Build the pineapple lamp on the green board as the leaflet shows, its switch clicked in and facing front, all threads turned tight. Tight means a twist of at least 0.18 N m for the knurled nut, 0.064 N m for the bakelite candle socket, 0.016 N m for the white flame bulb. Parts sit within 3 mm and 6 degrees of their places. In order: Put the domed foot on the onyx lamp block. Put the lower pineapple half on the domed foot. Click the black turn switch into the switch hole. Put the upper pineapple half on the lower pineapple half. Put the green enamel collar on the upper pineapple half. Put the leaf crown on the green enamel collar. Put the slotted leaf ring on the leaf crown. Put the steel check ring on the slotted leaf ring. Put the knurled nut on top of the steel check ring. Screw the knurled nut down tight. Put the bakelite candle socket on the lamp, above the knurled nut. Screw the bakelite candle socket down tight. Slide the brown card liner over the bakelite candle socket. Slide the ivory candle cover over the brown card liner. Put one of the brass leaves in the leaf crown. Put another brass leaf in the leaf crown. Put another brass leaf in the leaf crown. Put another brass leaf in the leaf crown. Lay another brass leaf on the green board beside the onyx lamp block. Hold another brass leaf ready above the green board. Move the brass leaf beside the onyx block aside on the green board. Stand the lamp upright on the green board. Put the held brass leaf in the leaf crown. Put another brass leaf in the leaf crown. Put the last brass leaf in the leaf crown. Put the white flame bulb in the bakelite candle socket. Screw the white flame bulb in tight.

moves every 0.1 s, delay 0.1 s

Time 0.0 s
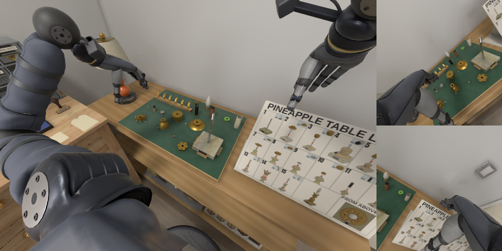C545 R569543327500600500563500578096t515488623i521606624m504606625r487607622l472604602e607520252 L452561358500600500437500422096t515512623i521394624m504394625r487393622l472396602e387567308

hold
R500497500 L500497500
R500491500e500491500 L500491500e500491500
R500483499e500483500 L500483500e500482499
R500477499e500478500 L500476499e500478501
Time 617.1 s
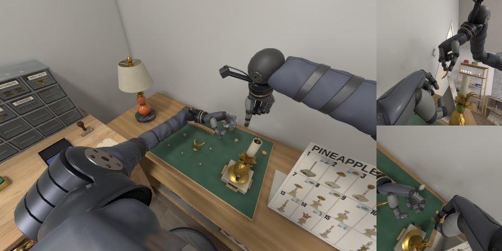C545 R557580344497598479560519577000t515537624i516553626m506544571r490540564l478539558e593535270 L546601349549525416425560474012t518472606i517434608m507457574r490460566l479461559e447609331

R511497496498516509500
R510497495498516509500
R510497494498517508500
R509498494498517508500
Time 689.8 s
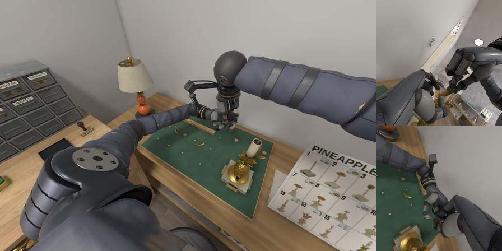C545 R535580345524595479510519598000t515537624i516553626m506543572r490540564l478539558e581528275 L541591344520501402408534482012t518473606i519436608m507457571r490459563l478460557e446595342

Lr500500502
Lm500500501r500500502
Lm500500501
Lr500501501l501501501
Lr500501501
hold
L501501502
L502504504
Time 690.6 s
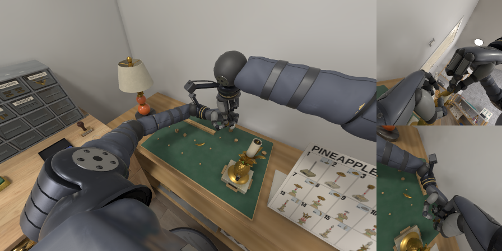C545 R535580345524595479510519598000t515537624i516553626m506543572r490540564l478539558e581528275 L541591344520501402408534482011t518472606i517434608m506457574r490460566l479461559e446595342

L505507506502500499500e511507497
L509509507504499499500e515511495
L514512505506498499500e518511495
L519515502508497499500e520513493
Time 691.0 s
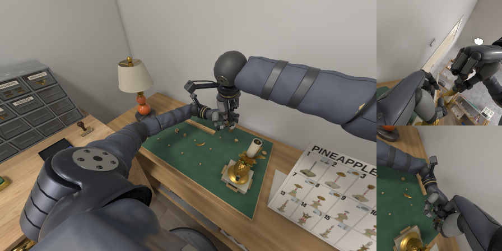C545 R535580345524595479510519598000t515537624i516553626m506543572r490540564l478539558e581528275 L543593347521504402408535482011t518472606i517434608m506457574r490460566l479461559e450597341

R502499499499500501500 L525519499511496499500e522512493
R504500498498500502500 L530524496515494499500
R508501497496501505500 L534527495517494498500
R513502495493502508500 L536530495517495498500
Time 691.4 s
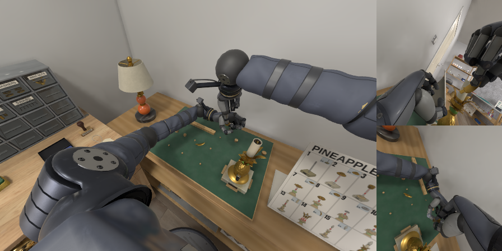C545 R536580345523595478510521597000t515537624i516553626m506543572r490540564l478539558e581529275 L554602347527519406410540483011t518472606i517434608m506457574r490460566l479461559e459602339

R519503494490503510500 L535530495516495499500
R523505494488504512500 L532528494515495500500
R524507494487505512500e514512495 L527525494513496500500
R524509494487506512500e512512496 L522520495510496499500
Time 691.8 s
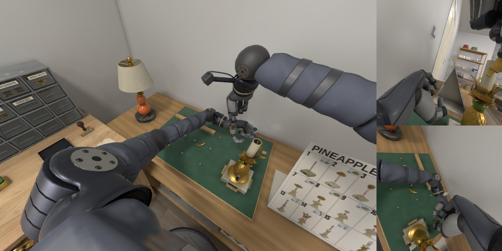C545 R543582342508593464510535593000t515537624i516553626m506543572r490540564l478539558e587533273 L569616345534540415412545487011t518472606i517434608m506457574r490460566l479461559e469603337

R522510493487506512500 L516514496507497499500
R520512492488506511500 L510510496505498500500
R516513491489506509500 L506505498
R512512491491505508500 L502502499501499500500
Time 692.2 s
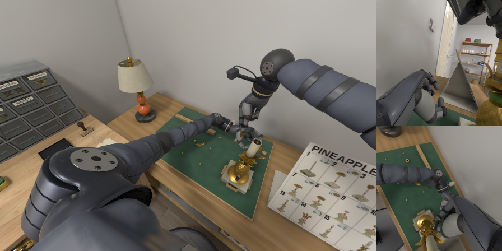C545 R552586338488584447510554584000t515537624i516553626m506543572r490540564l478539558e592540272 L576623343537549421413547488011t518472606i517434608m506457574r490460566l479461559e474604335

R508510492494504506500
R504507492496502503500
R501504494497501501500
hold
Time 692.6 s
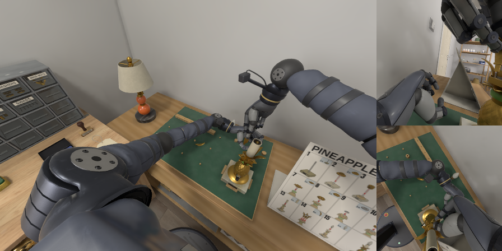C545 R555590334477577440509563577000t515537624i516553626m506543572r490540564l478539558e595545270 L577624343538550422413547488011t518472606i517434608m506457574r490460566l479461559e474605335

hold
hold
R500500500
hold
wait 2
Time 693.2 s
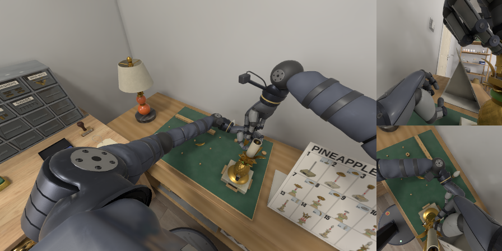C545 R555591334477576439509564576000t515537624i516553626m506543572r490540564l478539558e595545270 L577624343538550422413547488011t518472606i517434608m506457574r490460566l479461559e474605335

R501501498499501500500
R503502496
R504503494498502500500
R505504493497502500500
R505504494497502500500
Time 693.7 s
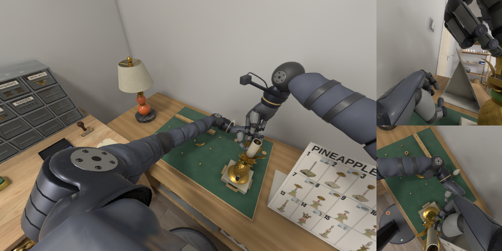C545 R556592332476575438511565575000t515537624i516553626m506543572r490540564l478539558e597546270 L577624343538550422413547488011t518472606i517434608m506457574r490460566l479461559e474605335

R504503495497502499500
R503502496
R502501497499500500500
R501501498499500500500
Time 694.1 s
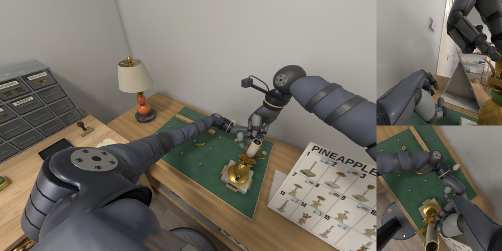C545 R558593330475572436513568572000t515537624i516553626m506543572r490540564l478539558e598546269 L577624343538550422413547488011t518472606i517434608m506457574r490460566l479461559e474605335

R500500499
hold
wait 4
R500500500500501500500
R501501500
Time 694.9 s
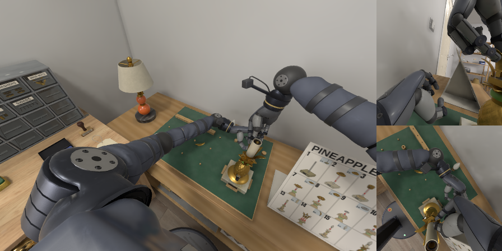C545 R558593329475572435513569571000t515537624i516553626m506543572r490540564l478539558e598547269 L577624343538550422413547488011t518472606i517434608m506457574r490460566l479461559e474605335

R501502500
R500503500
R500504500
R500504499
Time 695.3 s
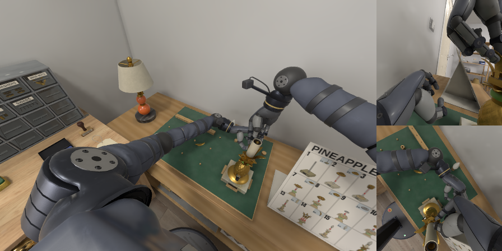C545 R558594329474572435513569571000t515537624i516553626m506543572r490540564l478539558e598547269 L577624343538550422413547488011t518472606i517434608m506457574r490460566l479461559e474605335

R500503499
hold
hold
hold
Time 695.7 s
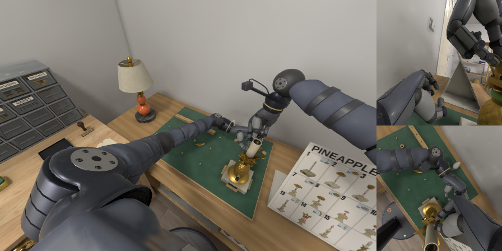C545 R558595329474572435513569571000t515537624i516553626m506543572r490540564l478539558e598548268 L577624343538550422413547488011t518472606i517434608m506457574r490460566l479461559e474605335

hold
hold
hold
R500502500
R500503500
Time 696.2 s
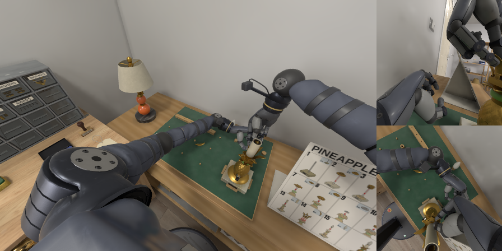C545 R558595329474572435513569571000t515537624i516553626m506543572r490540564l478539558e598548269 L577624343538550422413547488011t518472606i517434608m506457574r490460566l479461559e474605335

R500503500
R500503500
hold
hold
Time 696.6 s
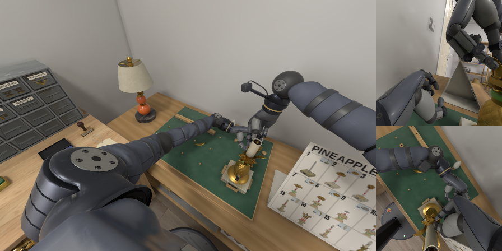C545 R558597329474572435513569571000t515537624i516553626m506543572r490540564l478539558e598548269 L577624343538550422413547488011t518472606i517434608m506457574r490460566l479461559e474605335

hold
R500501500
R500503500
hold
hold
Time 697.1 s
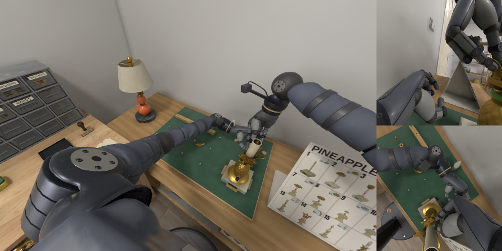C545 R558597329474572435513569571000t515536624i516553626m506543572r490540564l478539558e598549269 L577624343538550422413547488011t518472606i517434608m506457574r490460566l479461559e474605335

Rt501502499m500500499l501500499
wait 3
Rt500501500i500499500 Lt500499500i500502500
Rt500501500i500501500 Lt500498499i500503499m500500498r500500498l500500499
Rt500499500i500502500 Lt500499500i500501500m500499500r499500500l500500501
Rt500497500i500503500 Lt500498500i500502499m500500499r500500498l500500499
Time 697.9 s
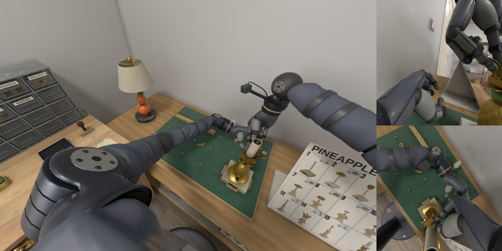C545 R558597329474572435513569571000t515536624i516553626m507543571r490540564l479539557e598549269 L577624343538550422413547488010t518471606i518436608m506457573r490460566l479461559e474605335

Rt500496500i499508501 Lt500500501i500501500m500500501r500500501l500500501
Rt500492500i498515500m500500501r500500501l500500501 Lt500499499i500502499m500500499r500499499l500500499
Rm500500502r500500502 Lt500500501i500500501m500500502r500500501l500500501
Rt500496500i499508498l500500502 Lt500500501r500500501
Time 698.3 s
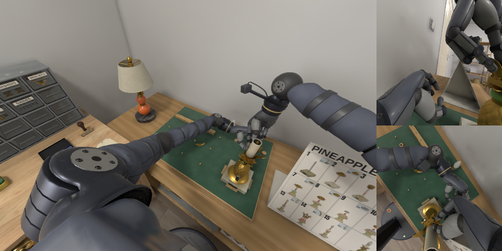C545 R558598329474572435513569571004t515531624i516557627m507543571r490540564l479539557e598549269 L577624343538550422413547488008t518470606i518437607m506457573r490460565l478461559e474605335

Rt500496500m500500502 Lt500500501
R499500499i500501500r500500501
Rt500496501
R500501500t500495501 Li500500499
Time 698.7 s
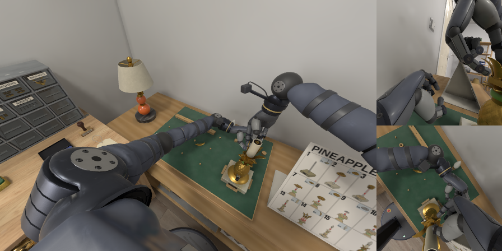C545 R558598329474572435513569571010t515529623i515565625m507543574r490540566l479539559e598549269 L577624343538550422413547488008t518470607i518436608m506457575r490460566l478461560e474605335

hold
R500501500
Rt500496501
hold
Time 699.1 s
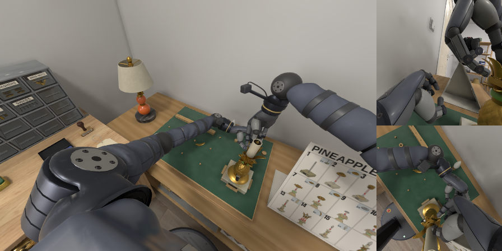C546 R558598330474572435513569571012t515527624i515565625m507543574r490540566l479539559e598549269 L577624343538550422413547488008t518470607i518436608m506457575r490460566l478461560e474605335

R501499501
R502497504
R502494507 L499499500501500501500
R503492509t500502500 L497498502501499502500
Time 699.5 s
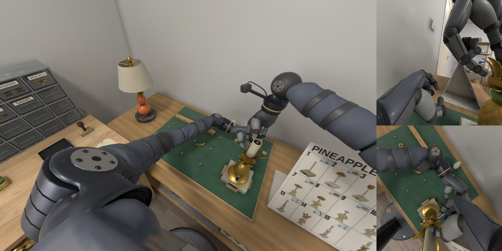C545 R559598331474572435513569571014t515525625i515565625m507543574r490540566l479539559e597549269 L577624343538550422413547488008t518470607i518436607m506457575r490460566l478461560e474605335

R503492510t500504500 L493498504501497505500
R504492510 L489497507502494509500
R504491510 L485496509503492512500e470489513
R503489510e488490507 L482495511503491514500
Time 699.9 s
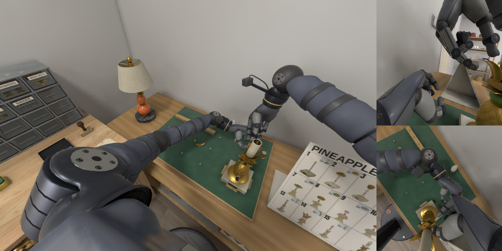C545 R560594335474572435513569571012t515527625i515565625m507543574r490540566l479539559e593547272 L574623345537555425410541485008t518470607i518436607m506457575r490460566l478461560e469603337

R503484510 L480495512503490515500
R504479510 L480495512504489515500
R504475508 L480497511504489515500
R505471506 L480497511503489514500
